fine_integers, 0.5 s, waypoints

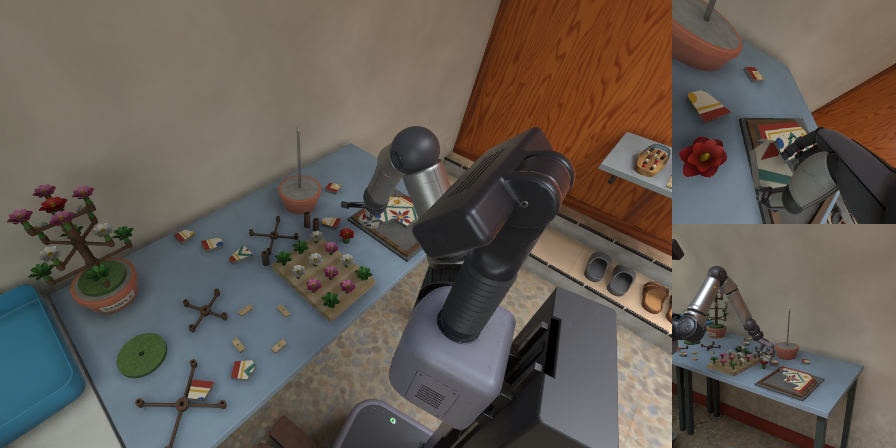R 378 -420 100, 0 0 -100, 27 -96 0, 26, tips 13 11 104, 13 63 105, 6 38 53, -8 36 47. Base. Camera 96 365 867, 33 -64 -69, -86 -50 5
37847,-41972,10037,-31119,-4251,-15,2614,1259,1141,10437,1289,6254,10512,564,3776,5284,-825,3576,4668,0,0,0

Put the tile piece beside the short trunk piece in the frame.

31195,-52151,6672,-31472,-182,15,1113,1350,2687,10159,1449,4770,10206,565,3778,5275,-823,3580,4659,8,3,-3
